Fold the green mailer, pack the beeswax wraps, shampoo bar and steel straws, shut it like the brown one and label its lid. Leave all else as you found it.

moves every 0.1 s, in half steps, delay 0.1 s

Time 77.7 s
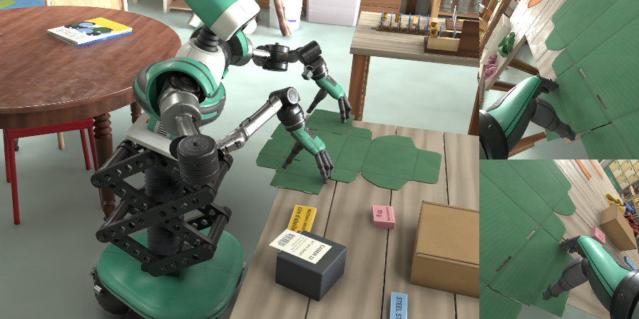C528 R550719646485599495596513474096t515488623i521605624m504606625r487607622l472604602e479682590 L576717738489599512404487525096t515512623i521394624m504394626r488393622l472396602e538698815

R486502503m500499500 L470498506500496500500
R493502502 L486498503
hold
Rm500497501
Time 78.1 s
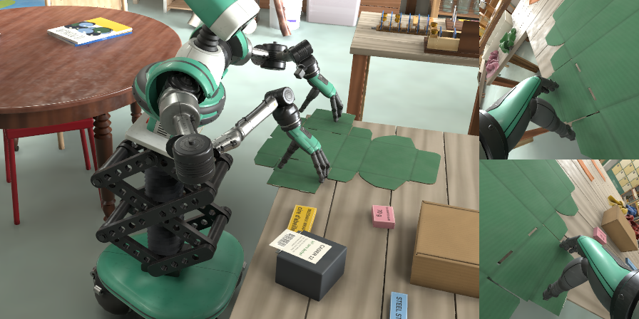C528 R548719646485599494596513477096t515488623i521606624m504608625r487607622l472604602e477682589 L571717739489599511403487523096t515512623i521394624m504394626r488393622l472396602e536698817

hold
R498494499 L500492500
R498480499 L500478500e510478502
R510470495500508500500 L518474498500504500500e513470500
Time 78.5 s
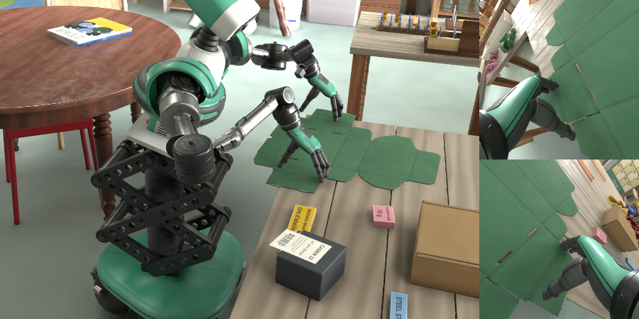C528 R548718646485599494596514477096t515488623i521606624m504606625r487607622l472604602e477682589 L571716739489599512404486523096t515512623i521394624m504394626r488393622l472396602e536697817

R529470485500520500500m500501500 L551482500499510502500
R532488484500522500500 L575492498499514502500
R518516492 L586496498500516500500
R505524498 L567506497501514498500
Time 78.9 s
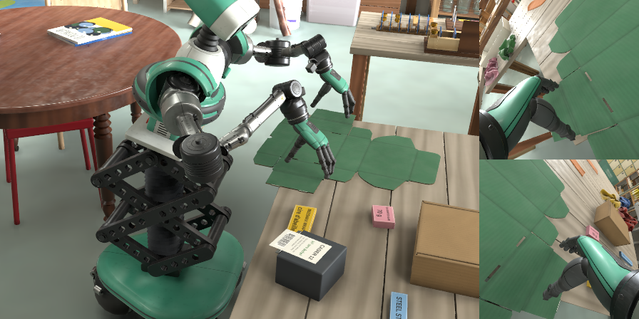C528 R552714644484599496593514466096t515488623i521606624m504606626r487607622l472604602e482682590 L582713739489599513406485530096t515512623i521394624m504394626r488393622l472396602e539694816

R498514499 L532520499
L506524500
L497514501
hold
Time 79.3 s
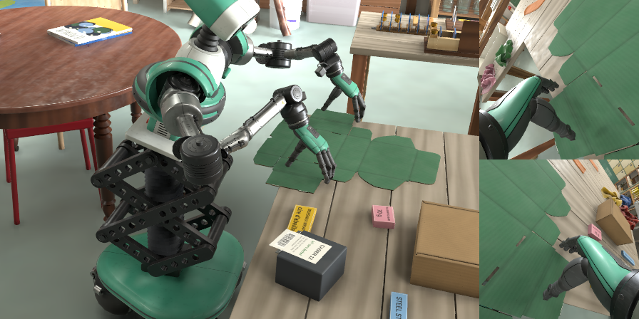C528 R552717644484599496593514466096t515488623i521606624m504606626r487607622l472604602e481683590 L589716738490599513407486534096t515512623i521394624m504394626r488393622l472396602e540695814

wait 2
R500500500 L500500500
R500504500 L500504500
R498506499
R498506499 L500504500
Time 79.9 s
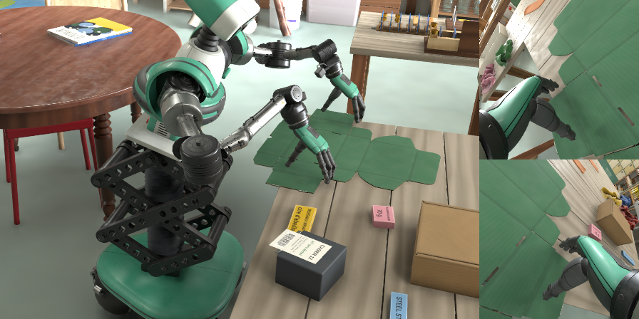C528 R553717644484599496593514466096t515488623i521606624m504606626r487607622l472604602e481683590 L589717738490599513407486534096t515512623i521394624m504394626r488393622l472396602e539695814

R498506499
R498508499 L499504502
R500506500
R499504502
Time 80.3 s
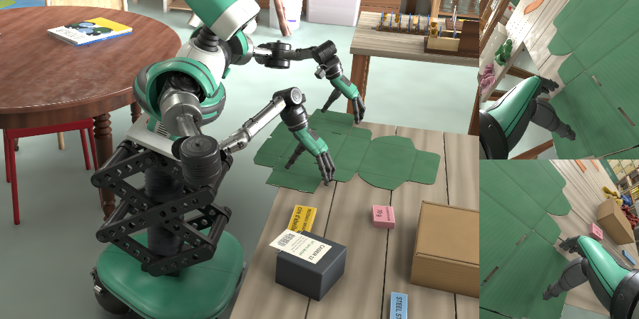C528 R552719644484599496593514466096t515488623i521606624m504606626r487607622l472604602e481683590 L589718738490599513407486534096t515512623i521394624m504394626r488393622l472396602e539695815

R499504502
L498502499
Rm501500500
L500502500
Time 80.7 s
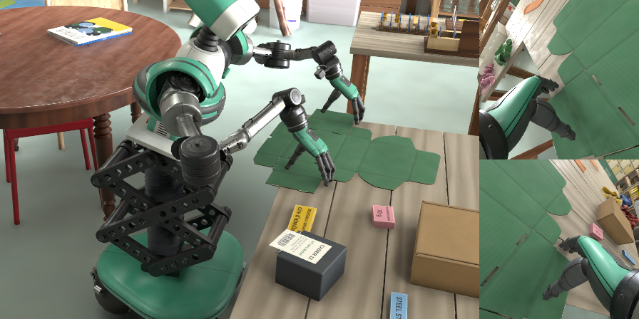C528 R552719644485599496593513466096t515488623i521606624m503606625r487607622l472604602e481683590 L589718739490599513407486534096t515512623i521394624m504394626r488393622l472396602e539695815

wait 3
Rm501500500
L500500500
L500502500
hold
Rm502500500 L500502500
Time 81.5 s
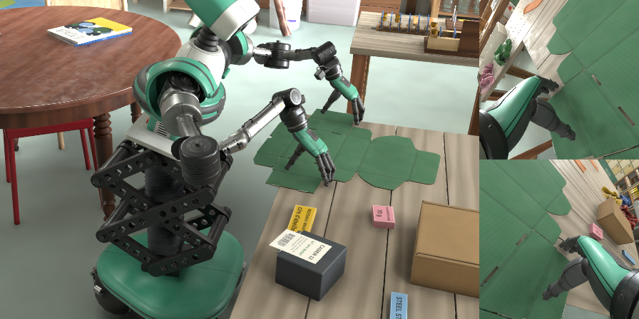C528 R552719644485599496593513466096t515488623i521606624m504606625r487607622l472604602e480683590 L589719739490599513407487534096t515512623i521394624m504394626r488393622l472396602e539696815

hold
Rm502500501 Lm500499500
Rm501500501
R500504500 L500502500m500499499
hold
R499504502501500503500 L500502500
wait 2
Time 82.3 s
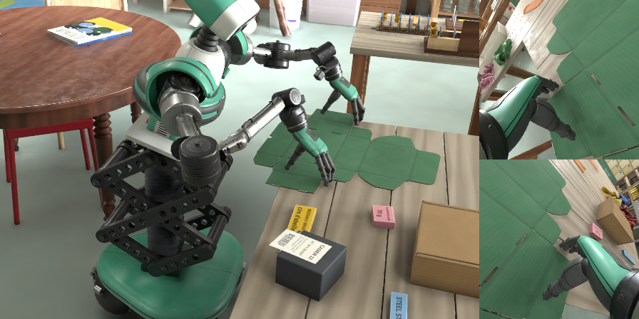C528 R552719644485599496593513466096t515488623i521606624m505607625r487607622l472604602e480683590 L589719739491599513407487534096t515512623i521394624m504393625r488393622l472396602e539696815

R497504507 L494502498m500500501
R493504519m500500501 L484502492
R490502522501498503500m500499500 L471502491499498502500
R489502513501494503500 L463502497499494502500
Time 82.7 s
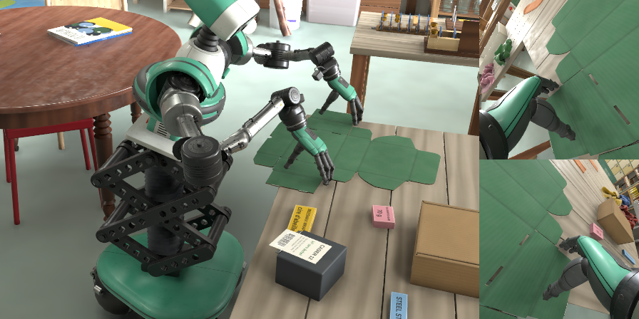C528 R552719646485599496593513465096t515488623i521606624m504609625r487607622l472604602e482684591 L586719738491599513407487534096t515512623i521394624m503391625r488393622l472396602e538696815

R488502504501490503500m501497500 L456500505501490503500m501503501
R485502499501486503500m501497501 L447498506501488503500
R486500497501486503500m501497501 L446498507501488503500m501504501
R488500498501488503500m501496501 L450498507499490502500
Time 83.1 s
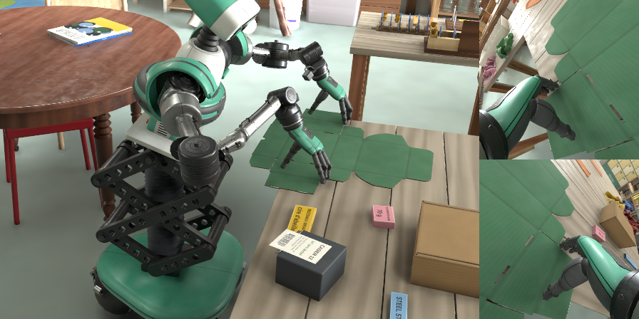C528 R549719646485599495595513473096t515488623i521606624m504608625r487607622l472604602e480683590 L577719738490599512405487527096t515512623i521393624m504393626r488393622l472396602e537696817

R492502499502492501500 L466496504499492502500m500502500
R496502500m500497501 L484498503m499500500
Rm500497501
Lm500499500
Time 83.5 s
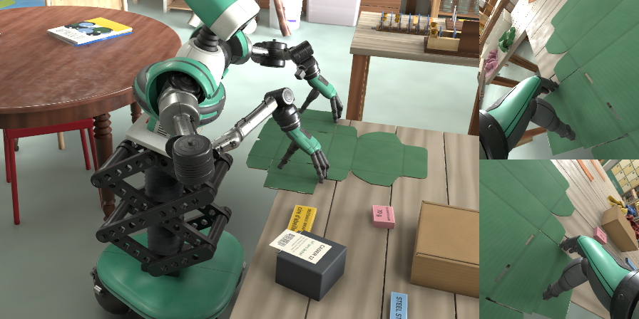C528 R548719646485599495596513477096t515488623i521606624m505606625r487607622l472604602e476682589 L571718739488599511404486522096t515512623i521394624m504395626r488393622l472396602e535696818

R498502499499500502500
Lm500498499
Rm499497500
R500498500 L500496500
R497484501e499498504 L498482499501500498500e498494495
R498468499500500500500m500501500e495488507 L498466499m500501500e490484492
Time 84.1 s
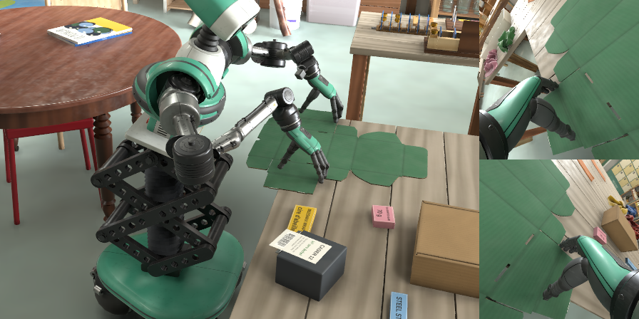C528 R548719646485599494596513477096t515488623i521606624m504604625r487607622l472604602e477682589 L571718739488599511404486522096t515512623i521394624m504393625r488393622l472396602e536696818

R498454499m500502500e492474510 L498454499e484468492
R497446501m500502500e493468512 L497448501e484462492
R499442502e493466512 L498444499e486460491
R500450500m500501500e491464512 L500448500e486458493
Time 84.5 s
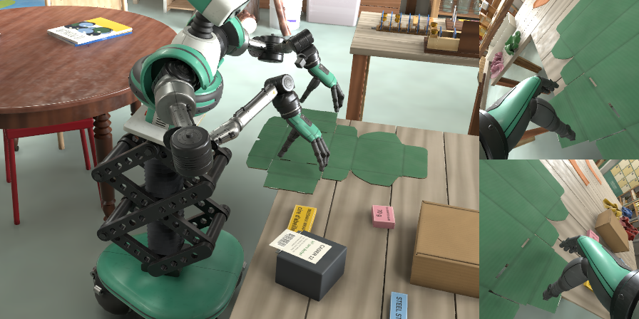C528 R547708646485599494596513477096t515488623i521606624m504606626r487607622l472604602e475678591 L571707739489599511403487522096t515512623i521394624m504394625r488393622l472396602e533690816

R501454498e489462511 L500452500e485456494
R500458500e490462509 L500456500e484456496
R500456500e492464510 L500456500e484458496
R499456502e492466510 L500458500e485460494
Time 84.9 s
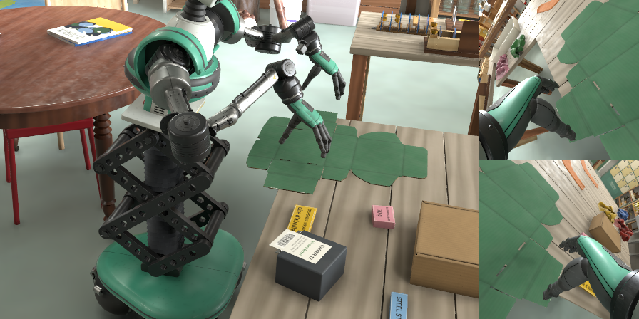C528 R548698646485599494596513477096t515488623i521606624m504606626r487607622l472604602e474670594 L571697739489599512403487522096t515512623i521394624m504394625r488393622l472396602e530681815

R500456500e492466510 L500458500e485460494
R500462500e492466510 L500462500e484462496
R500462500e492468510 L500460500e487464495
R500462500e494472511 L500462500e488468493
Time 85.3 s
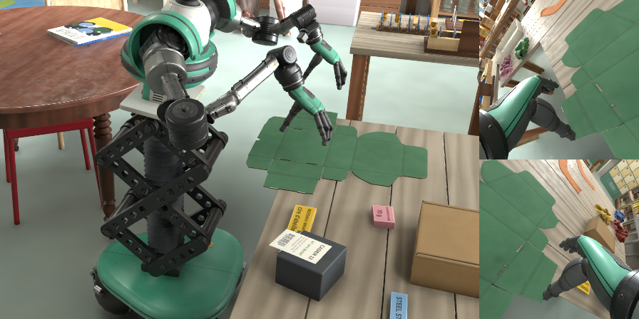C528 R548689646485599495596513477096t515488623i521606624m504606626r487607622l472604602e472662596 L571688739489599512403487522096t515512623i521394624m504394625r488393622l472396602e527672813

R500470500e493478512 L500470500e486472493
R500484500e491486512 L501482498e485480494
Re495500509 L501494498e489494494
R500502500499500502500
